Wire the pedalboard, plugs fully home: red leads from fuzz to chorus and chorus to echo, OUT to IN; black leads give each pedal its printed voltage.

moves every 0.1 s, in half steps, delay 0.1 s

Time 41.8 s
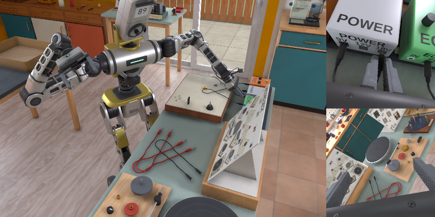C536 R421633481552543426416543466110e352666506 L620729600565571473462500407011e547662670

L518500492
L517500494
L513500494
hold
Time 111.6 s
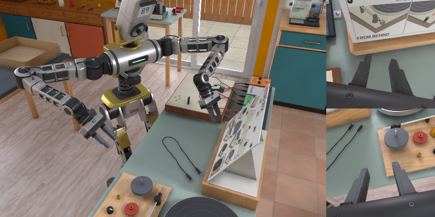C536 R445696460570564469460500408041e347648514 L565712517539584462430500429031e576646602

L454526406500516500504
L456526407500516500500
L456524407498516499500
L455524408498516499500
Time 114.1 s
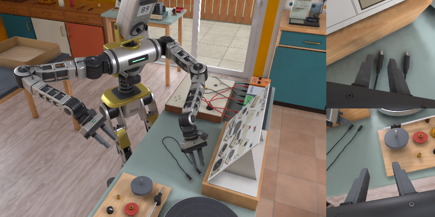C536 R445696460571564469460500408041e347647514 L538732458525584452411500454026e542664551

L501524498
L500516500
L500508500
hold
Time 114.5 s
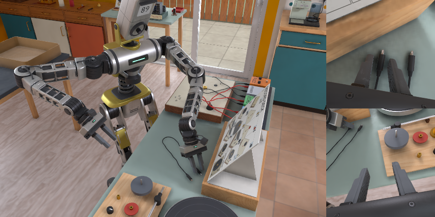C536 R445696460571564470460500408041e347647514 L538737458524584452411500454026e540667551

hold
L500500500500500500473
hold
hold
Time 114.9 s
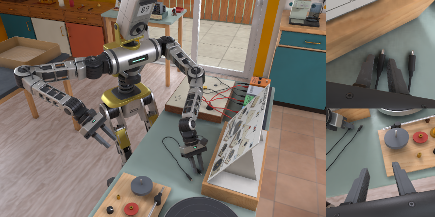C536 R445696460571564470460500408041e347647514 L538738458524584452411500454011e540667551

hold
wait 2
L500476500
L500452504
L505438526500496500500
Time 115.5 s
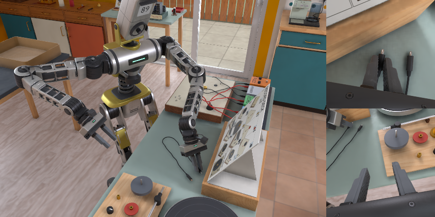C536 R445696460571564470460500408041e347647514 L538734458525584452411500454010e541666551

L513436550500490500500
L519446574500486500500
L522460589502484501500
Re499500502 L525474597502480501500e558462556
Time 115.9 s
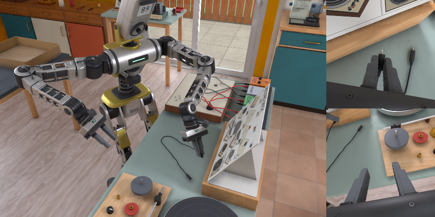C536 R445696460571564470460500408041e347647514 L541722471528584453415500448010e552656558

L532482597502480501500
L541486595503480499500
L551488592503478499500
L556492589502476501500
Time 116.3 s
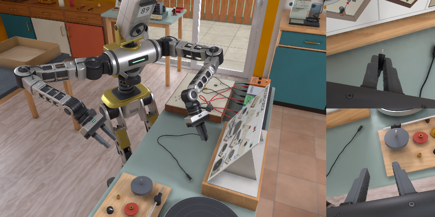C536 R446696460571564470460500408041e347647514 L549717492535584458424500435010e564650571

L561494587500476500500e536488569
L561494587500478500500e531486571
L561492587502478501500
L561492587502478501500
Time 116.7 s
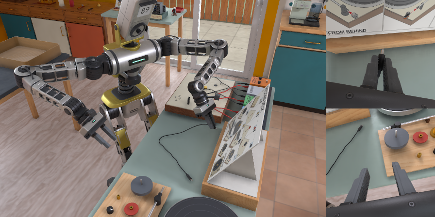C536 R445697460571564470460500408041e347647514 L561715511541584465436499423010e572647588

L559494586500478500500
L560494585501478498500
L563496583503480499500e509498585
L566502580502482501500e504500587
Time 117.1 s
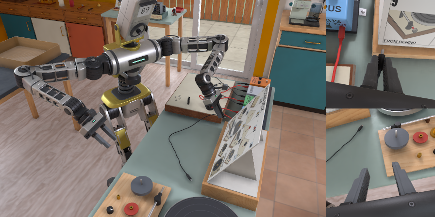C536 R446696460571564470460500408041e347647514 L573714528546584471448500415010e577647607

L567508577500484500500e499508587
Re500504500 L568516575500488500500e493512581
L566526570500490500500
L550544544501492498500
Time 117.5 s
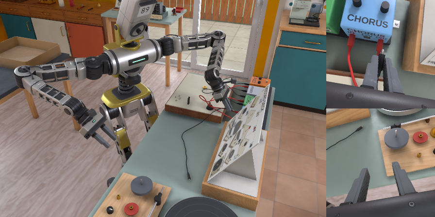C536 R445696460571564470460500408041e347647514 L588716546549584477458500409010e576648626

L529560519
L516556504500498500500
L507540498
L503520499
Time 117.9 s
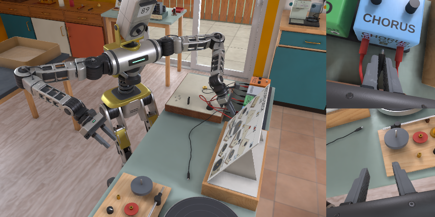C536 R445696460570564470460500408041e347647514 L596728552550584480462500407010e576653630

hold
hold
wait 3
L498498499
hold
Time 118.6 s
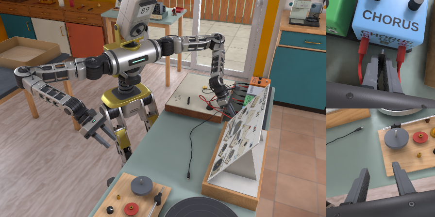C536 R445696460571564470460500408041e347647514 L596729552550584480462500407010e576653629

hold
hold
L503502499
L505502498
L507500498
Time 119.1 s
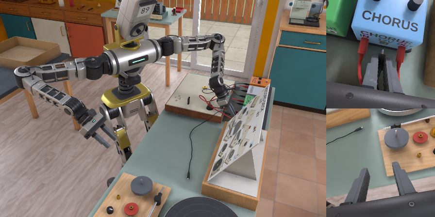C536 R445696460571564470460500408041e347647514 L596729552550584480462500407010e576653629

L508500496
L510500495
L510500497
L508500496
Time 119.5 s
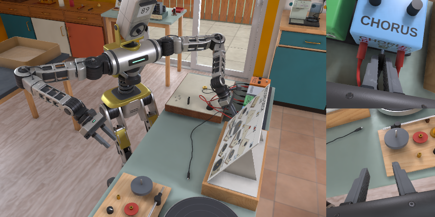C536 R445696460571564470460500408041e347647514 L598729551550584479462500407010e576653628

L508500496
L510500495
L513498494
L513498494
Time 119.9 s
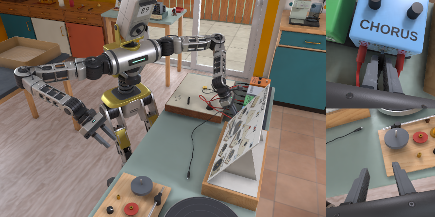C536 R445696460571564469460500408041e347647514 L599729551549585480462500407010e576653628

L515500493
L515500493
L518500492
L518500492
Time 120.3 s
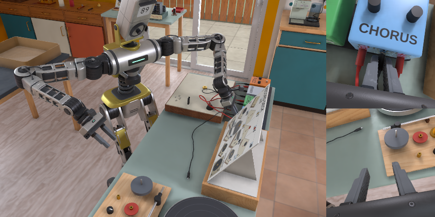C536 R445696460571564469460500408041e347647514 L601729550549585480462500407011e576653627

hold
hold
hold
L508500496499500497500
L503500499500500500511
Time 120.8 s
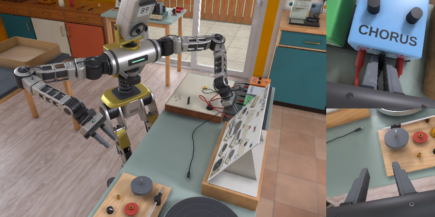C536 R445696460571564469460500408041e347647514 L601729550549585480462500407010e576653627

L500500500e503494499
L500500500
hold
L497498501
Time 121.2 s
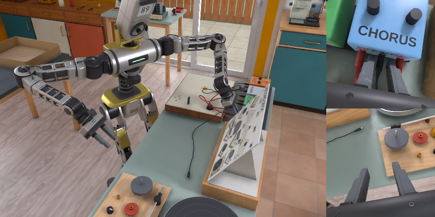C536 R445696460571564469460500408041e347647514 L601729550549585480462500407021e576652627

L492480504
L484458503500502500503
L468444488498504499500
L454442468499510497504
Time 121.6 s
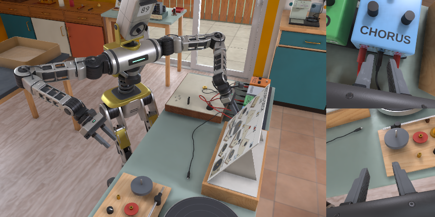C536 R445696460571564470460500408041e347647514 L598723550549585480461500408024e576651629

L444450449500514496500e505478463
L439460434499518497500e505478442
L438476425497524497500e503484435
L439492419497528497503
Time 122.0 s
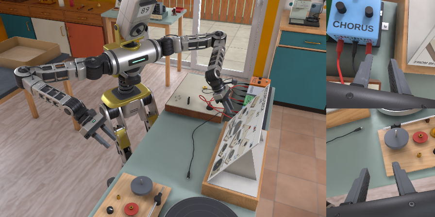C536 R445697460570564470460500408041e347647514 L586713538548583473450500413028e577647622

L440506415497530497500
L442516416499532497500
L442518416498534499500e492504431
L440518415496534499503e487502431
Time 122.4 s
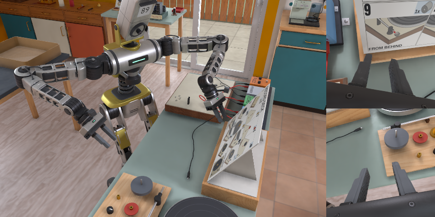C536 R445696460570564469460500408041e347647514 L574714521543582462434501425031e577647606

L440516415496534499500
L442514416496534499500
L441514418496534499500
L441516418496534499500e472510432
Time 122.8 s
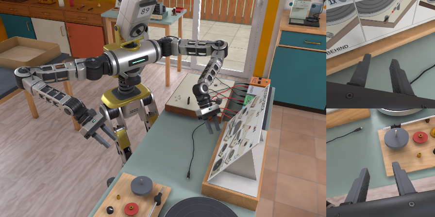C536 R445696460570564469460500408041e347648514 L559718500531580449415500448034e573649590

L439516417496534499500
L439516417496534499503
L441518418496534499500
L441516418496534500500e459514440
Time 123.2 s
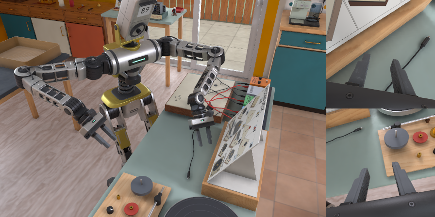C536 R445696460570564469460500408041e347647514 L546722481518579441404500472037e567652576

L440518420497534501500
L442520421496532499500
L448520429496530500500
L455518438497526501503
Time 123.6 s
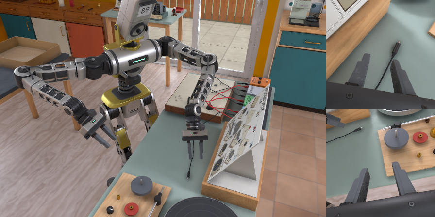C536 R445696460570564469460500408041e347647514 L533726463502578437400500497037e557656562

L466514453497520501500
L477512470498514499500
L490506486498506499500
hold
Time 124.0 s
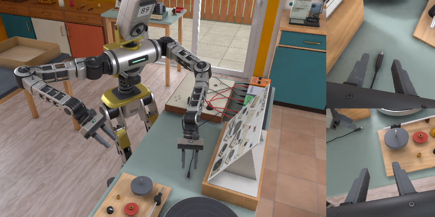C536 R445696460570564469460500408041e347647514 L526729454493577436401500510040e548662555

hold
hold
hold
L500508496500506500492
L499518491500512500486
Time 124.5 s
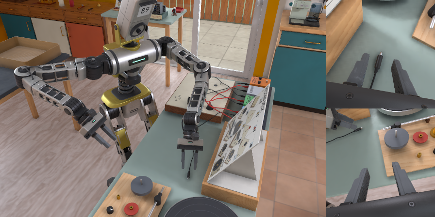C536 R445696460571564470460500408041e347647514 L526729454493577436401500511038e547662555

L498528493500512500500
L500532496500510500500
L499528497
L499520497
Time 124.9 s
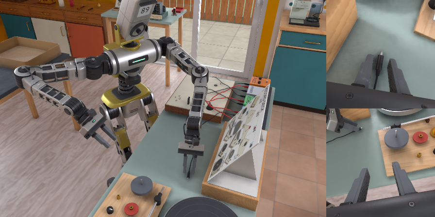C536 R445696460571564470460500408041e347647514 L526736452488577437402500519026e545668554

L501510498
L500504500
hold
L500500500500500500473
hold
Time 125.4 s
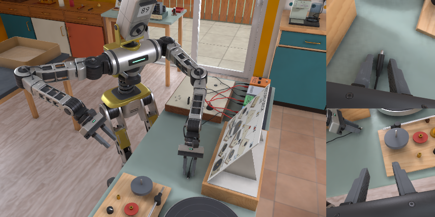C536 R445696460571564470460500408041e347647514 L526738452488577437402500519026e544670554

hold
hold
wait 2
L500476500
L502450505500498500500
